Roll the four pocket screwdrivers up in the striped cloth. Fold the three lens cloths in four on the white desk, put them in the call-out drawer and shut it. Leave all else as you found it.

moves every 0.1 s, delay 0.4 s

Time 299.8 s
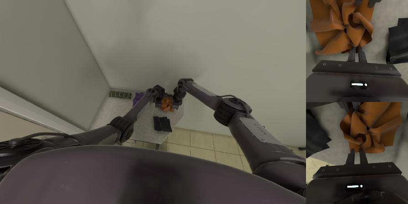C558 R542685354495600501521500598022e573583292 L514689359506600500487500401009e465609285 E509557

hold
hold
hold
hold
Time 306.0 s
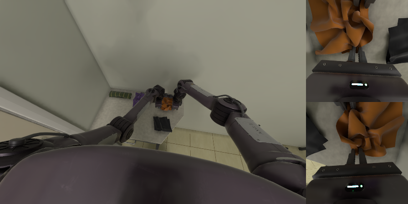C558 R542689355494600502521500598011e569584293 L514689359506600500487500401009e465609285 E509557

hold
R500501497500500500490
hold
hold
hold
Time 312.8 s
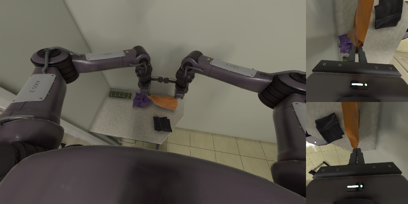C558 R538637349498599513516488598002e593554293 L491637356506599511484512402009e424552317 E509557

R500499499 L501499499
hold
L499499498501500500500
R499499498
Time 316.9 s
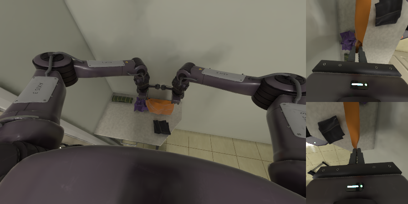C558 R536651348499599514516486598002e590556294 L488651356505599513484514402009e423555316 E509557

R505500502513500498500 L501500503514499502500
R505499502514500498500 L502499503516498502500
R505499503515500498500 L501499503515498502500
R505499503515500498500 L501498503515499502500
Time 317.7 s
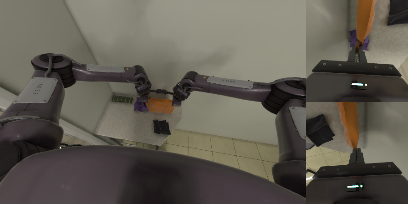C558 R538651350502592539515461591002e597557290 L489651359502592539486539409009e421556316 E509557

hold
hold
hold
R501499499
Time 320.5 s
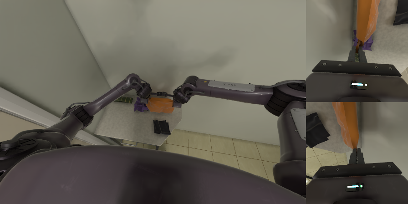C558 R539651351504589545514455588002e599558289 L489652359500589546486545412009e420599294 E509557

Le509513482
Le507510484
Le505507486
L500499499
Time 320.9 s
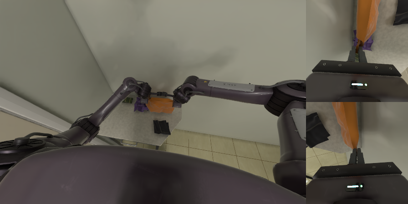C558 R539651351504589545514455588002e598558289 L489652359500589546486545412009e426610283 E509557

hold
hold
hold
hold
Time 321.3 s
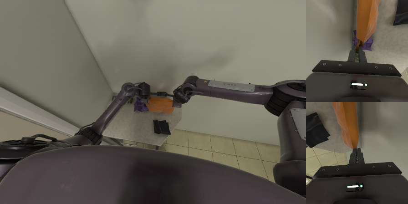C558 R539651351504589545514455588002e598558289 L489652359500589546486545412009e429615275 E509557

hold
R488496490 L487496490
R476493481 L474493481
R470491477 L469492478
R469492480e479502511 L469492480
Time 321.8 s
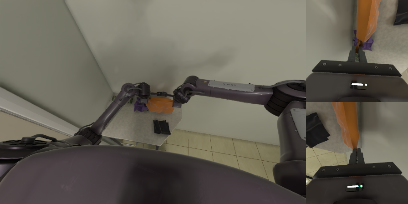C558 R539652351504589545514455588002e598558289 L489652359500589546486546412009e429615274 E509557

R468495490e473501514 L467495490
R466498501 L465499501
R465500506 L464500506
R467500506 L466500506e501501493
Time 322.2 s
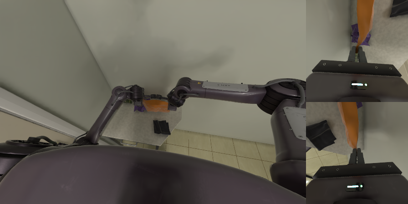C558 R529649344503589545514455588002e595559292 L478649353501589546486546412009e427618265 E509557

R480499502 L480499502e502501496
R494498498501500500500 L494498499e500499501
Le499498503
hold
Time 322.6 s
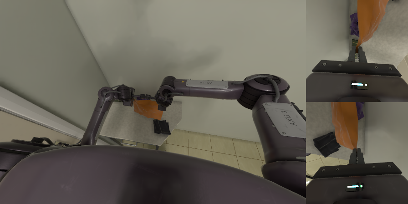C558 R514648344504589545514455588002e582560297 L463648353500589546486546412009e427620258 E509557

hold
hold
R499500500
R500500500 L500499500
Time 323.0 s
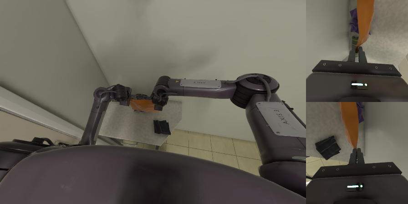C558 R511648345504589546514454588002e577561299 L460648354500589546486546412009e427620256 E509557

hold
hold
hold
R501499499
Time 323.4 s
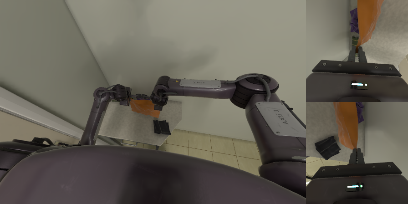C558 R511648345504589546514454588002e577561299 L459648354500589546486546412009e427620256 E509557

hold
hold
R487501502499500500500 L486501502498500500500
R473503505497500501500 L472503505497500501500
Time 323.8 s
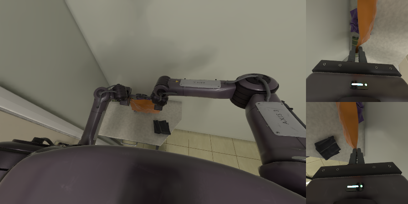C558 R511648345504589546514454588002e577561299 L459648354500589546486546412009e427620256 E509557

R467504506497500501500 L467504507497500501500e517503504
R469503506497500500500 L468503507497500501500e520503503
R482501503 L482502502498500500500
R495499499
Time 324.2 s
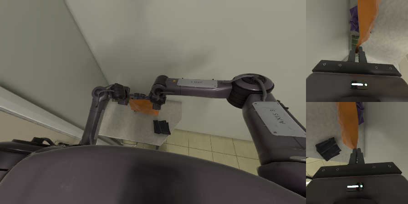C558 R506649346503590544514456589002e574562300 L455649355500590544486544411009e428620257 E509557

R502499498
hold
hold
hold
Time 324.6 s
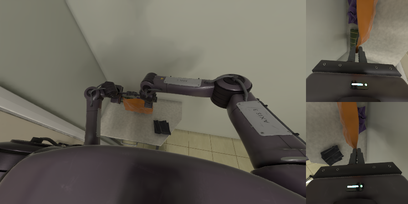C558 R497651348504591541514459590002e563564301 L445651357500591541485541410009e437621257 E509557

hold
hold
hold
hold
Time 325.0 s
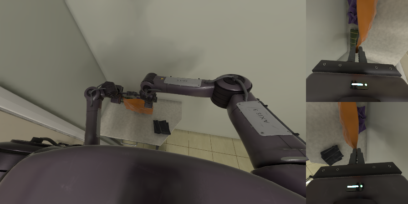C558 R496650349503591541515459590002e562564301 L445651357500591541485541410009e435622257 E509557

hold
hold
hold
hold
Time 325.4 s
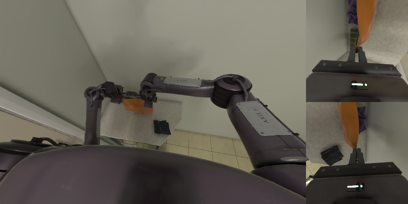C558 R497651349503591541514459590002e562564301 L445651357500591541485541410009e436621257 E509557

hold
hold
hold
hold
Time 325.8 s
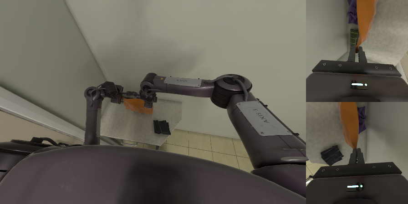C558 R496651349503591541514459590002e562564301 L445651357500591541485541410009e436621257 E509557

R499509503498500501500 L499508503498500500500
R497518505496500501500 L497517505497500501500
R497519497 L496518497498500501500
R497515486 L497515487499500500500
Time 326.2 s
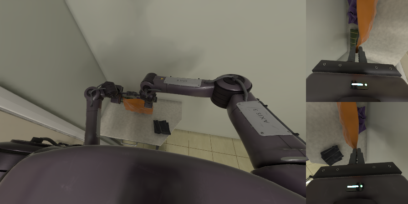C558 R496650349503591541514459590002e562564301 L445651357500591541485541410009e436621257 E509557

R498513480500500500500 L499512480499500500500
R499512479498500501500 L499511479499500500500
R499511480498500501500e498504499 L499512480498500500500
R499513480497500500500e497506498 L497513480497500500500
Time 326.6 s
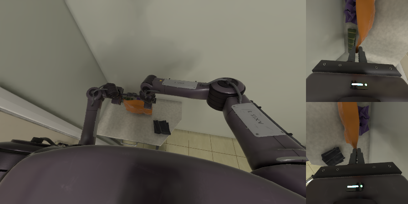C558 R495658348503593537515463592002e560567300 L444658357499593538485537408009e429620257 E509557

R496520477496500500500e496512496 L496519478496500500500
R496526474495500501500e496515495 L496525474495501500500
R496528471494500501500 L496528471494501500500
R497527470494500501500 L497528470494500500500
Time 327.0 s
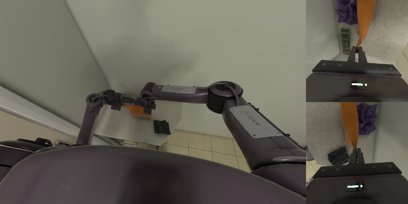C558 R494663341502594535515465592002e560570300 L443663349499593536485535408009e424620250 E509557

R497527471494500502500 L497528471494500500500
R497526473495500501500 L497526473494501499500
R498516483497500501500 L498515483
L499505494499500500500
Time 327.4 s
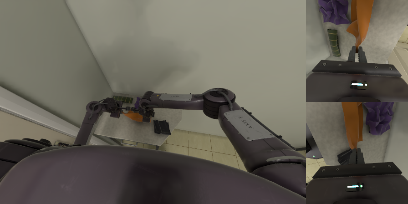C558 R492675329501596527515473595002e559576298 L441675338499596528484527405009e420618242 E509557

hold
hold
hold
R501499499 L501498499
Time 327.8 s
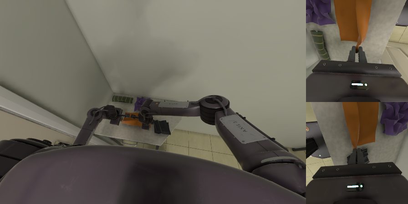C558 R491684321500598522516479596002e558583295 L439684329500598521484521404009e416617237 E509557

hold
R502499498
hold
hold
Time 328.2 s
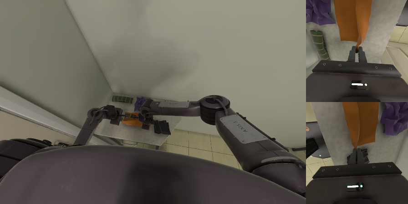C558 R491684321499598521516479596002e558583295 L439684329500598521484521404009e416616237 E509557

hold
hold
hold
hold
R498512486497500500500 L499512486497500500500
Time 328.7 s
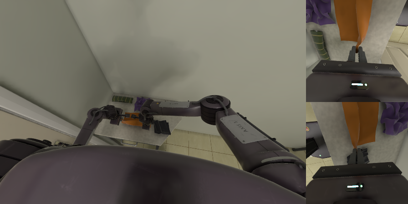C558 R491684320500598521516479596002e558583295 L439684329500598521484521404009e416617237 E509557

R497525474493500501500 L497525474493500499500
R496530469493500501500 L496529469492500499500
R496529470493500501500 L496529469492501499500
R496528470492500502500e490514490 L496529470492501499500e500499495
R497526472493500502500 L496527472493500500500e502500496
R498516483496500501500 L498516483496500500500
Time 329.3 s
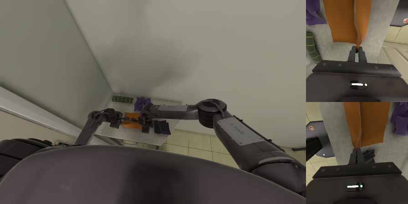C558 R490691313499599515516485598002e557586293 L438691322501599515484515402009e416616235 E509557

hold
hold
R501499500 L501499499
hold
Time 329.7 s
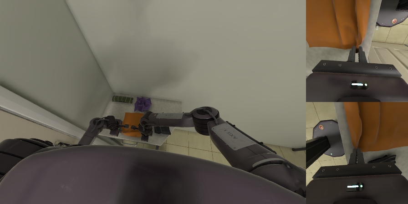C558 R488703302497600505516496599002e553593289 L436703310502600504484504401009e415615233 E509557

hold
L501499498
L502499498
hold
hold
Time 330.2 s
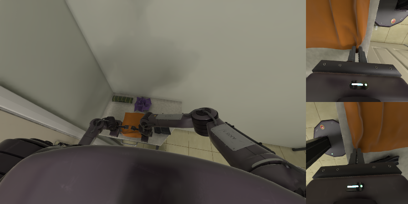C558 R488703301497600504516496599002e552594288 L436704310502600503484504401009e415615232 E509557

hold
R500501495499500500500 L500500496499500500500
R499503491498500500500 L499502492498500500500
R499503490498500501500 L499503490498500500500
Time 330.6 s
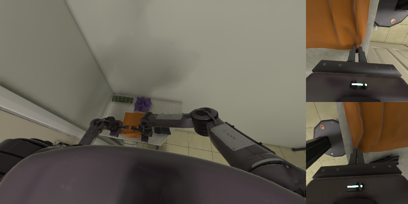C558 R488703301497600504516496599002e552594288 L436703310502600503484504401009e415615232 E509557

R499503491498500501500 L500503491498500501500
R500504496 L501503496
R501504501 L501503501
R502503503 L501504503
R502503503 L501504503
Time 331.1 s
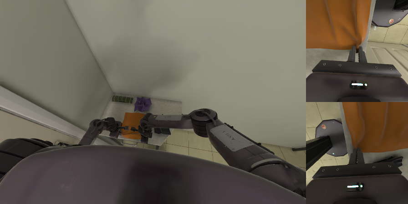C558 R487705299497600502516498599002e552594287 L436704307502600501484501401009e415615231 E509557

R501504501 L501503502
R501503500500500500510 L501502500500500500510
R501501500500500500508 L501501500500500500507
hold
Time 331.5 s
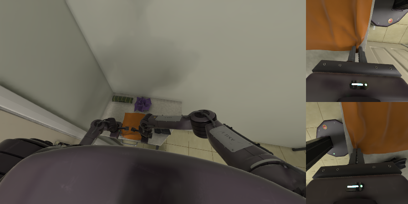C558 R487706299496600501516500599002e551595286 L436706307501600500484500401009e415615233 E509557

L501500499
hold
hold
R501500499500500500508 L500500498500500500506
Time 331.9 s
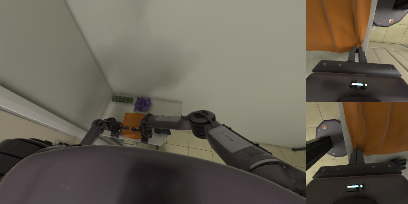C558 R487708300497600501516500599002e550596286 L436708308501600500484500401009e415616234 E509557

R501500497 L500500497
R500500495500500500516 L500500495500500500513
R500500494 L500500495
R500500494500500500522 L500500496500500500507
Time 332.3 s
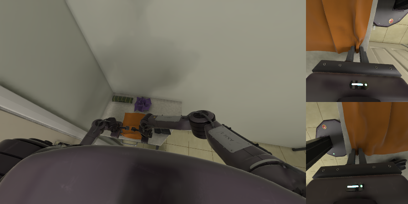C558 R487708300497600501516500599010e550596286 L436707308501600500484500401016e415616234 E509557

R500500494 L500500495
R500500494 L500500495
R500500494 L500500495
R501500495 L500500495
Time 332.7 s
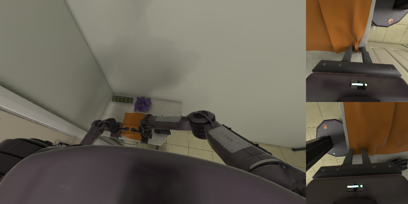C558 R487708298497600501516500599032e550596286 L436708307501600500484500401035e415615233 E509557

R501500496
R501499498 L500499498
R500492499 L500492499
R500484500 L501484500
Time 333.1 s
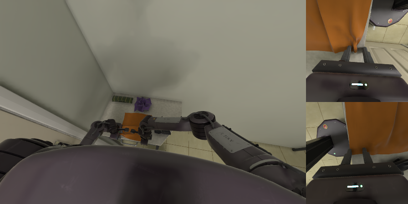C558 R487708296497600501516500599034e551596285 L436707305501600500484500401036e414615232 E509557

R501480499 L501480499
R501481499 L501481499
R501489499 L501488499
hold
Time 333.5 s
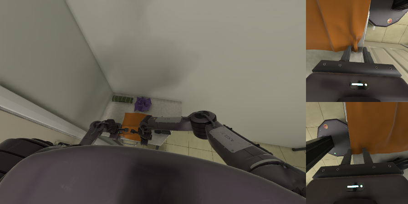C558 R487705296497600500516500599034e552596286 L436705305502600500484500401036e414614231 E509557

hold
hold
hold
R502499499 L503499500 B500500502
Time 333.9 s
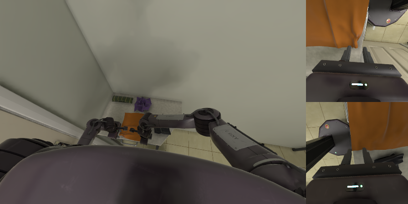C558 R487699296497600501516500599034e554594288 L435699305501600500484500401036e416615229 E509557

R504499499500501500500 L505499501500501500500 B500500505
R505499500500502500500e503497502 L506500503500502500500 B500500508
R507499500500503500500e505497502 L508500504500503500500 B500500511
R509500500500503500500 L509499505500503500500 B500500515
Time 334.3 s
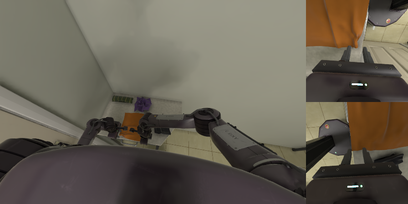C558 R487699296497600500516500599034e555594288 L436699305501600500484500401036e417615229 E509557

R510500500500503500500 L511499506500503500500 B500500517
R510499500501504500500 L513499507500504500500 B500500519
R512499500501504500500 L513499508501504500500 B500500520
R512500500500504501500 L514499507501504500500 B500500521
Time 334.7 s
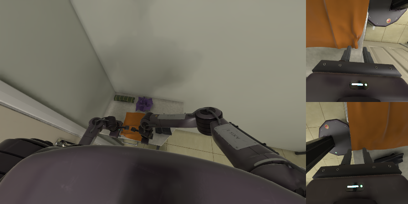C558 R489699296497600500520500598034e556593288 L438699307501600499480500402036e417616232 E509557

R512500500500504500500 L514499507500504500500 B500500522
R512499499500504500500 L515500507500505500500 B500500522
R512499499500505500500 L514499507500505500500 B500500521
R511500499500504500500 L513499505500504500500 B500500519
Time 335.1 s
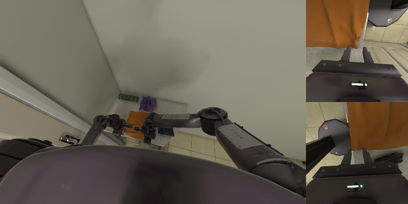C558 R494699296497600501525499597034e561593288 L444699310502600500475500403036e419617236 E509557

R510500499500503500500 L512499505500503500500 B500500517
R509499499500503500500 L511499504500503500500 B500500515
R508499498500503500500 L509499503 B500500513
R506500498 L507500501500502500500 B500500510
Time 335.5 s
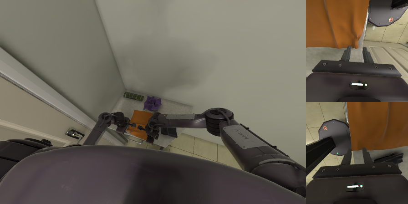C558 R499699297497600501532500595034e566593287 L450699314502600499468500405036e421618240 E509557

R504500499500501500500 L505499501 B500500506
hold
hold
R507500512500500500504 L505500512500500500503
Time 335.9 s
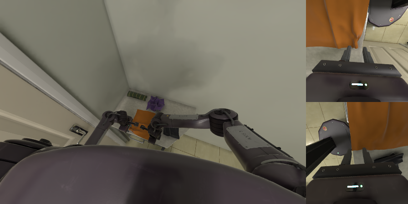C558 R502699296497600501536500593034e569593286 L454699316502600499465500406036e422619243 E509557

R514501526500499500508 L509501525500499501507
R517501532500499499500 L511501531
R516501532500499499512 L512501530501500501510
R515500530 L511500529501499501500
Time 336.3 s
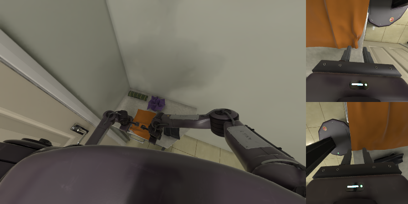C558 R503699297497600501536500593034e570593287 L455699317502600499464500407036e423619243 E509557

R514500527 L509500525
R509499516 L506499515
R503499504
hold
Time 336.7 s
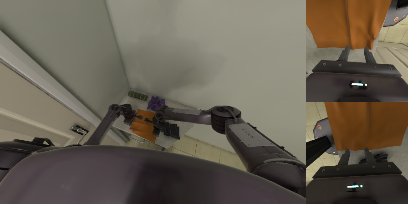C558 R510700311498600501535500594046e570591288 L459700330500600499464499407046e427620255 E509557

R501500498500500499500
hold
hold
hold
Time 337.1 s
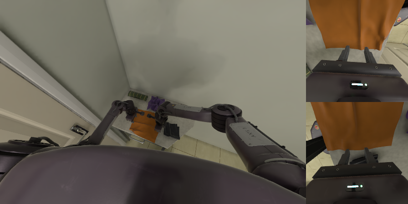C558 R513700317498600501535500594046e570589289 L461700336500600499465499406046e429619262 E509557

hold
R500504499 L500505499
R500509500500499500500 L499510498500499500500
R500512500 L499512498
